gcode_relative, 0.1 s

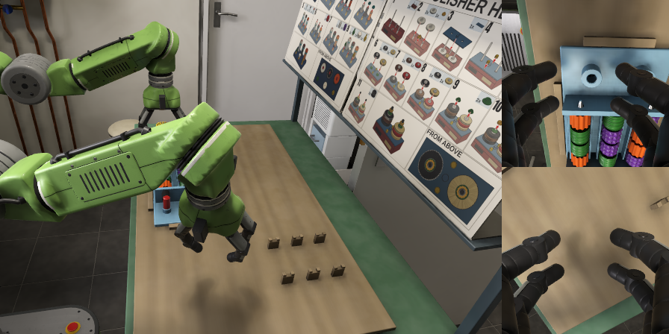R 551 -271 141, 17 30 -94, 87 -49 0, 44, tips 18 -30 146, 18 30 147, -18 30 146, -18 -30 147. L 479 189 97, 0 0 -100, 100 0 0, 52, tips 19 34 147, 18 -34 147, -18 -34 146, -18 34 146. Base. Camera 460 -701 582, 25 80 -54, 97 -24 9

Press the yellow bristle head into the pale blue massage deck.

T1 G91 G1 X0.0 Y0.0 Z0.0 A0.0 B0.0 C0.0 S43.9
T2 G91 G1 X0.7 Y22.6 Z-0.4 A0.0 B0.0 C0.0 S51.6
